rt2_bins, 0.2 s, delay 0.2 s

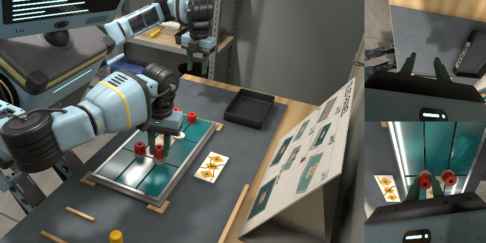R 510 -69 71, 0 0 -100, -98 -21 0, 28. L 433 347 122, 1 1 -100, 100 -8 1, 47. Base. Camera 874 -726 666, -35 76 -55, 90 44 4

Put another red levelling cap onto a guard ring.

0 128 128 128 128 129 39 255 128 128 128 128 128 128 147 128 128 128
